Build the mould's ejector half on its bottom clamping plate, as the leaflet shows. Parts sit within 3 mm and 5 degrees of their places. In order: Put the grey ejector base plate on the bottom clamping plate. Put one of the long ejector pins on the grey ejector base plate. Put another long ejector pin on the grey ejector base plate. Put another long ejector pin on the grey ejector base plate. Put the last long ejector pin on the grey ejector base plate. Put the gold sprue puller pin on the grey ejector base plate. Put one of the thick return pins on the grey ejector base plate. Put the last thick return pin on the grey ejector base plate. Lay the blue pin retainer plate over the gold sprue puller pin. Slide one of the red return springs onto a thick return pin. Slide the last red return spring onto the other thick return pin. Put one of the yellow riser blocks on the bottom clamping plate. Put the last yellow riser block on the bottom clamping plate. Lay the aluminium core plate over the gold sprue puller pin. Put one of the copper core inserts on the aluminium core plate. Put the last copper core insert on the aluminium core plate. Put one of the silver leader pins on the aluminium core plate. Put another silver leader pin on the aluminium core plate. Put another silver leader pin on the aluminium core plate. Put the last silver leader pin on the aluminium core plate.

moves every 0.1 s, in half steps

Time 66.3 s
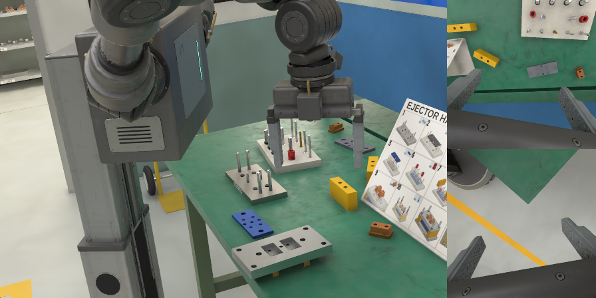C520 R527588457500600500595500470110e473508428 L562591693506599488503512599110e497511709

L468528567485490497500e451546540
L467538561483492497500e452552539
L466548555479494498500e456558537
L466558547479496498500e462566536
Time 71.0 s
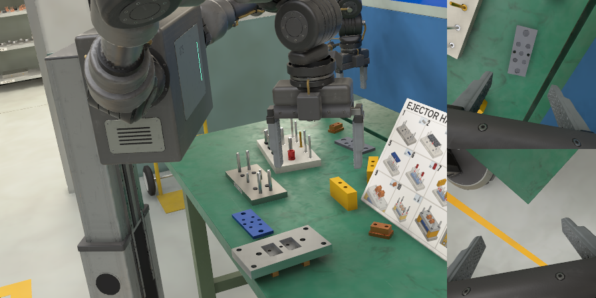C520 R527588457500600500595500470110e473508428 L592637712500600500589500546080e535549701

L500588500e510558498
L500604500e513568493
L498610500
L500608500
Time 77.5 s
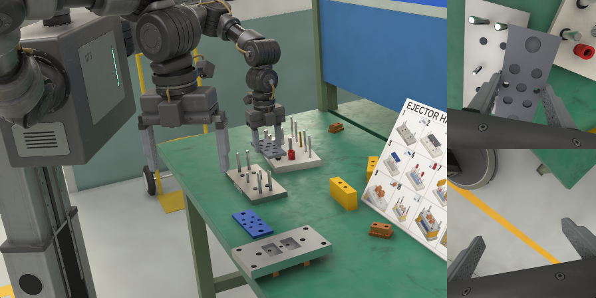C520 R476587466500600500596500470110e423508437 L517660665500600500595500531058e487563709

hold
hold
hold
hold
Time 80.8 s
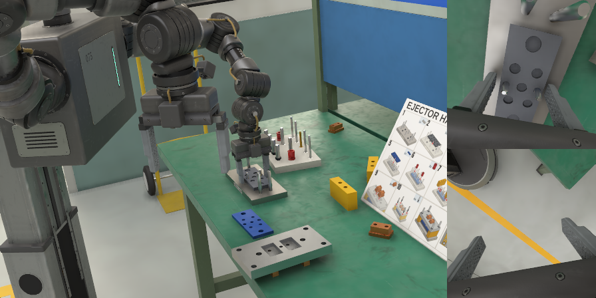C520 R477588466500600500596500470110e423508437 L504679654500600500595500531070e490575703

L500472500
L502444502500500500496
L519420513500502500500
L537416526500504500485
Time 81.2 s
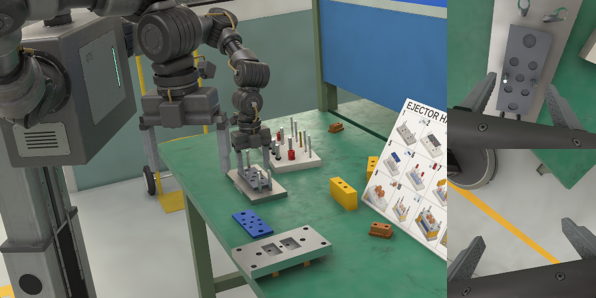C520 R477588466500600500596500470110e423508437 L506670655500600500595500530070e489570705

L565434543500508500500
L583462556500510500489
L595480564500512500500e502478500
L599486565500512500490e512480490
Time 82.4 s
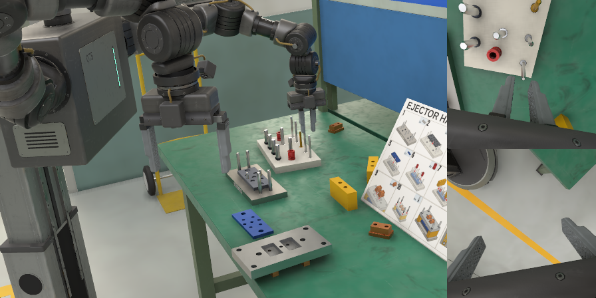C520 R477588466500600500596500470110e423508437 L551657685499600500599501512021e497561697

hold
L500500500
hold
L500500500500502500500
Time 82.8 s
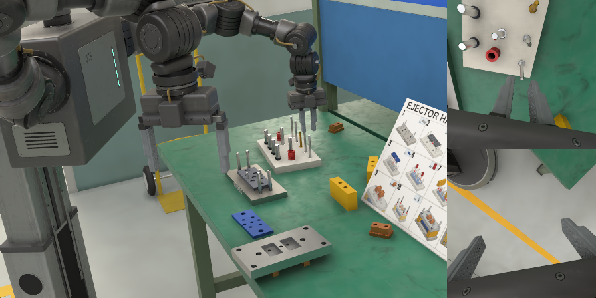C520 R477588466500600500596500470110e423508437 L551657686500600500599500512021e497562696

L500500500
hold
hold
L498522500
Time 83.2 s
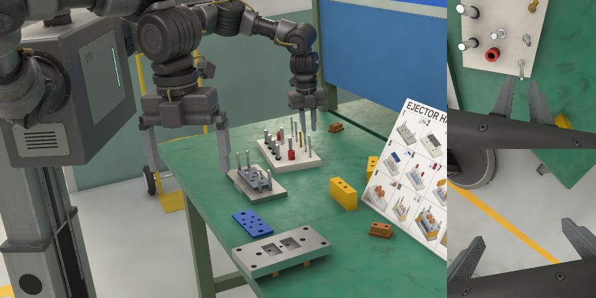C520 R477588466500600500596500470110e423508437 L552657686500600500599500512021e497561696

L498546502
L500558502
L500550502
L500530500
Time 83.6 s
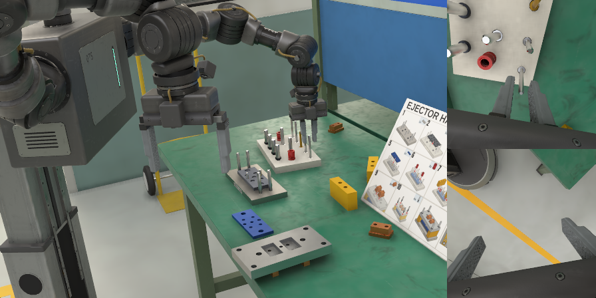C520 R477588466500600500596500470110e423508437 L551667686499600500599501512021e498567694

hold
hold
L500498498500500500479
hold
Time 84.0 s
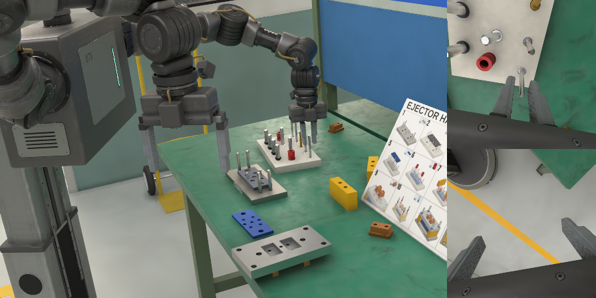C520 R477588466500600500596500470110e423508437 L551667686500600500599500512013e498568694

L500500500
hold
hold
hold
L498470498
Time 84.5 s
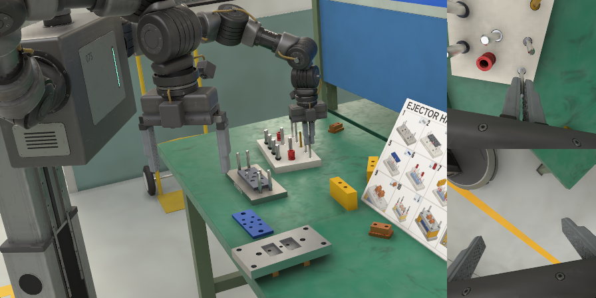C520 R477588466500600500596500470110e423508437 L551667686500600500599500512006e498568694

L493442495e491460518
L471424477e474446533
L443434456e467456543
L419460438e464476545
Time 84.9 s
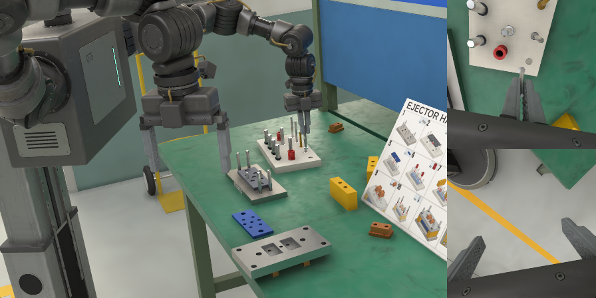C520 R477588466500600500596500470110e423508437 L546656682500600500599500512006e494560700

L410486429e470492538
L405506424e478500524
L405512424
L402512422
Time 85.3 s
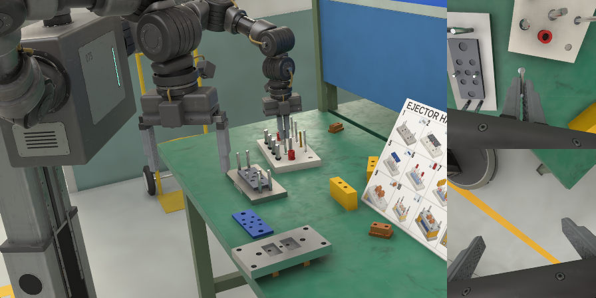C520 R477588466500600500596500470110e423508437 L528655668500600500599500512006e490559706

L402510422
L402514422
L409520427
L426530440
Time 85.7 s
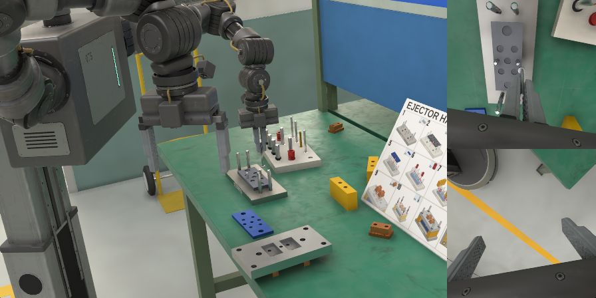C520 R477588466500600500596500470110e423508437 L510657653500600500599500512006e491562704

L450532458
L472524479
L490510492
hold
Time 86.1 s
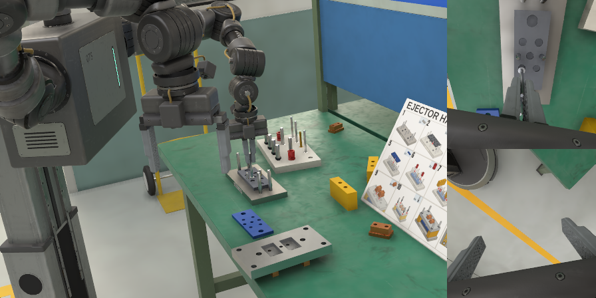C520 R477588466500600500596500470110e423508437 L503662647500600500599500512006e494566701

hold
hold
L500506502
L500514502e502502498
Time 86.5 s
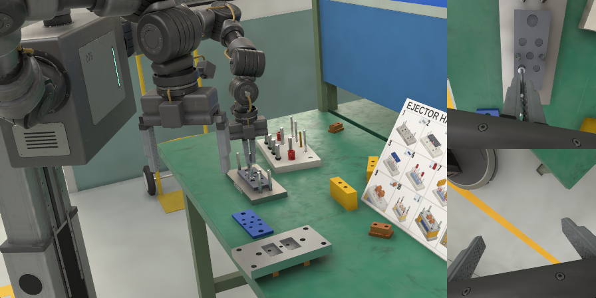C520 R477588466500600500596500470110e423508437 L503662647500600500599500512006e494566701

L500516502
L500514500
L500508500500498498500
hold
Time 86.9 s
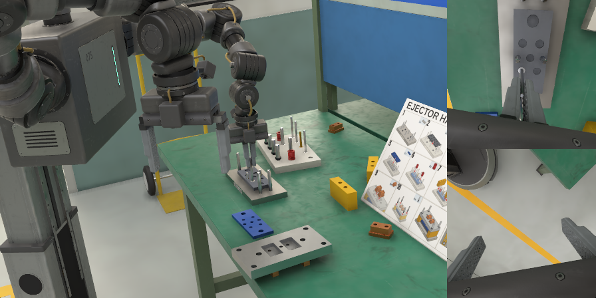C520 R477588466500600500596500470110e423508437 L503665648500600500599500512006e494567700

hold
L500500500500500500511
hold
hold
hold
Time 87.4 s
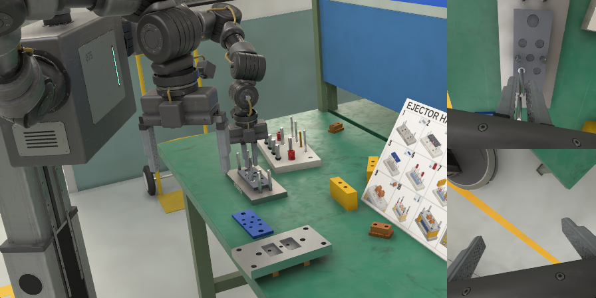C520 R477588466500600500596500470110e423508437 L503665648500600500599500512017e494567700

L500496500
L500474500
L500446500
L503416504
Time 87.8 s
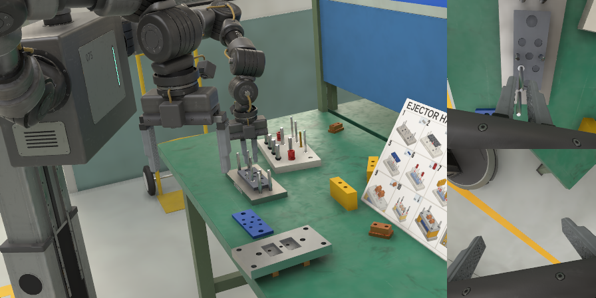C520 R477588466500600500596500470110e423508437 L503660648500600500599500512017e493565701

L508406511e487432517
L529420533e476438525
L549452558e467460532
L569486575
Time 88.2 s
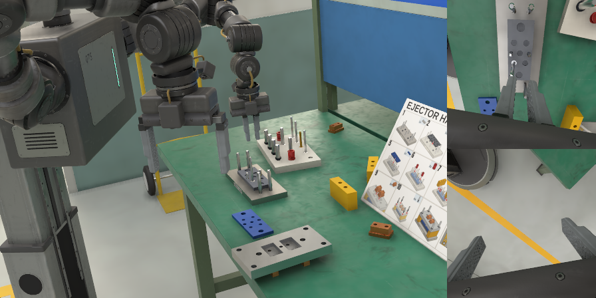C520 R477588466500600500596500470110e423508437 L508645653501600500599499512017e489554706

L574512582500500502503
L574524584
L574524582
L574524580
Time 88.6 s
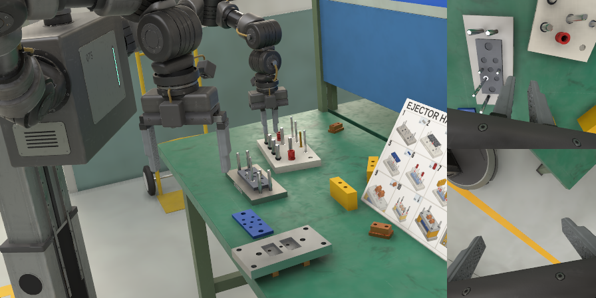C520 R477588466500600500596500470110e423508437 L522648669499600500599501512020e485556710

L574524582
L574526582
L574526582e521508482
L574526582e530508474
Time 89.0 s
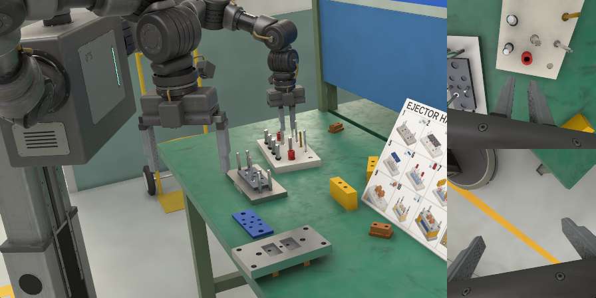C520 R477588466500600500596500470110e423508437 L537653685499600499599501512020e487558708

L571522576
L556518563
L542514543
L523508524
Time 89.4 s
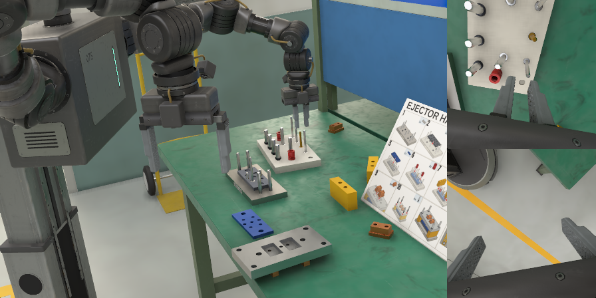C520 R477588466500600500596500470110e423508437 L548657698499600500599501512020e493561702

hold
hold
hold
L500500500500500498500
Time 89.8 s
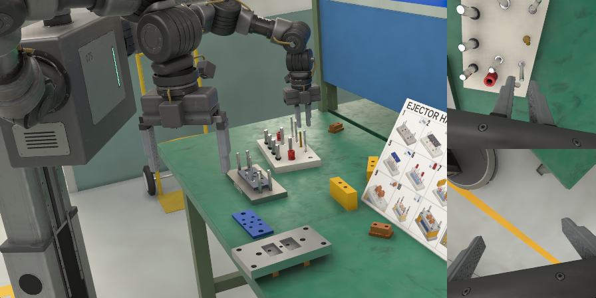C520 R477588466500600500596500470110e423508437 L549657699500600500599500512020e494561701

L500504500
L500522500
L500542500
L500552500
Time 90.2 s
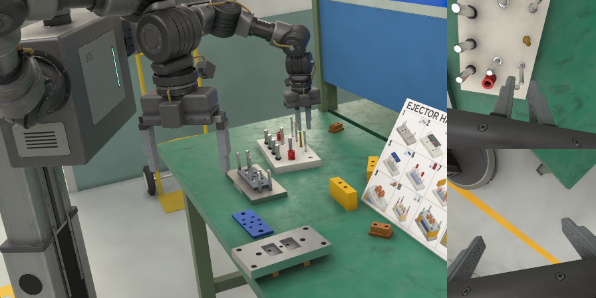C520 R477588466500600500596500470110e423508437 L549661699500600500599500512020e494563700

L500548500
L500530498
hold
hold
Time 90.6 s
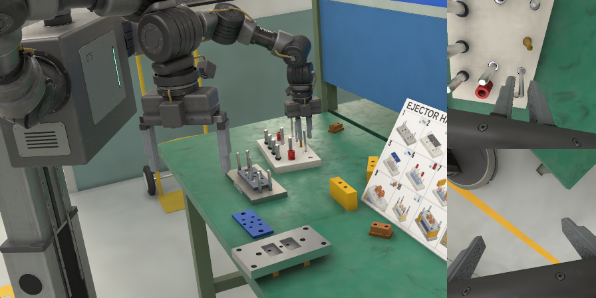C520 R477588466500600500596500470110e423508437 L549668699500600500599500512020e495568699

L498498500500500500480
hold
hold
hold
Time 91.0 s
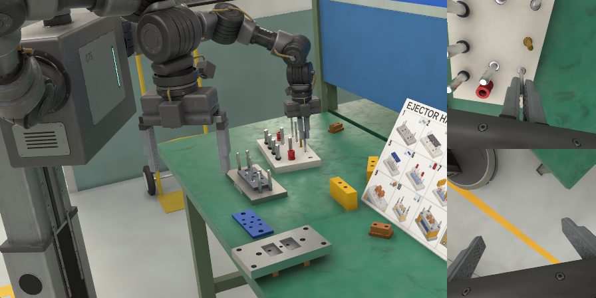C520 R477588466500600500596500470110e423508437 L549667699500600500599500512006e495567699

hold
hold
L500470500
L493442495
L471426475
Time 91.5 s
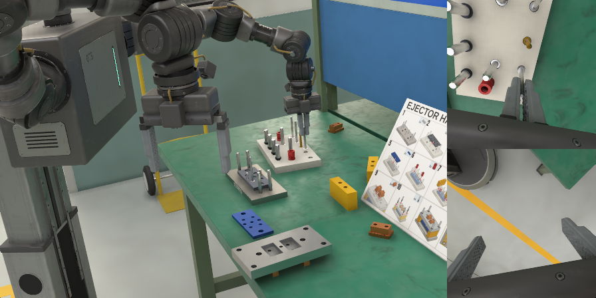C520 R477588466500600500596500470110e423508437 L549662698500600500599500512006e494564701

L441438454e456452549
L417464436
L407492428
L405512424
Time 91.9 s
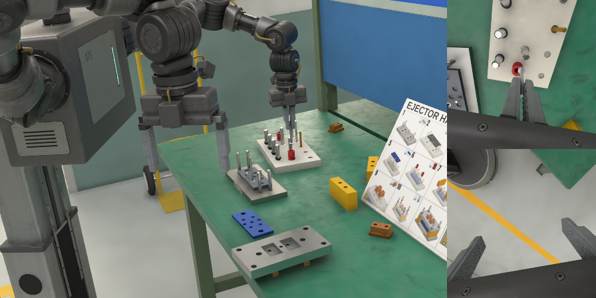C520 R477588466500600500596500470110e423508437 L535654688501600500599499512006e485558710

L404516422
L402516422
L402516420
L400516421e504510497
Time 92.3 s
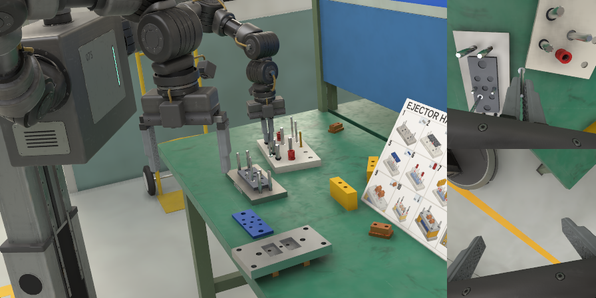C520 R477588466500600500596500470110e423508437 L517657673501600500599499512006e481561714

L405516426e512508490
L419520438
L440522452
L469516473
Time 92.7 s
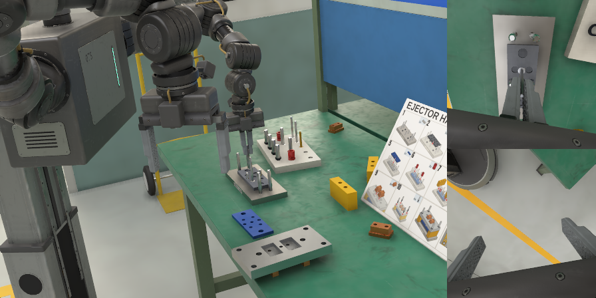C520 R477588466500600500596500470110e423508437 L502660661501600500599499512006e484563711

L488508490
hold
hold
hold
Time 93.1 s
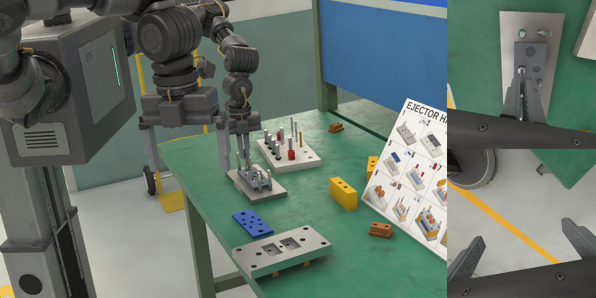C520 R477587466500600500596500470110e423508437 L499662659500600500599500512006e485564710

L500504500
L500512500
L500516502
L500514502
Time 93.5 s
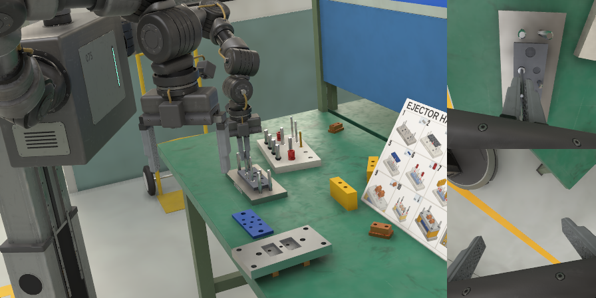C520 R477588466500600500596500470110e423508437 L499664659500600500599500512006e485565710

hold
hold
hold
L500500500500500500511
hold
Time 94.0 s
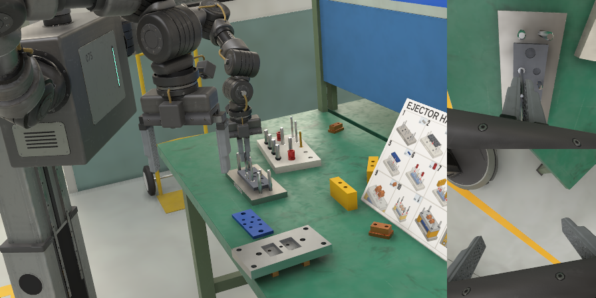C520 R477588466500600500596500470110e423508437 L499665659500600500599500512006e485565710

hold
hold
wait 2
L500486498
L500460498
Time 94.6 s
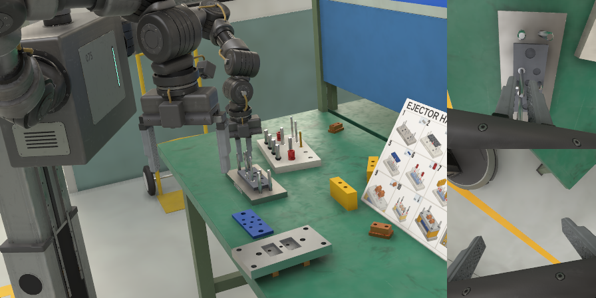C520 R477588466500600500596500470110e423508437 L499664659500600500599500512017e485565710

L502430500
L501406504
L512406522500502500500
L531428547500506500500e464456525
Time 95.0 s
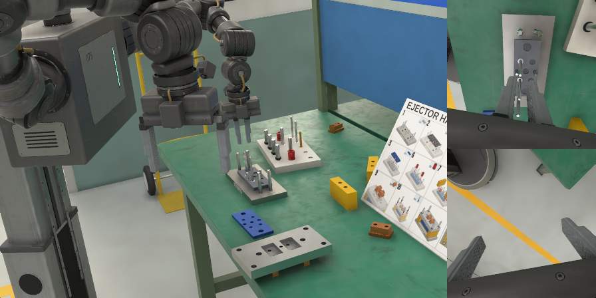C520 R477588466500600500596500470110e423508437 L500648660501600499599499512017e481557713

L550462572500508502500e459478532
L561496586500510502500e466496525
L564516592502510500503
L564524592502510500500
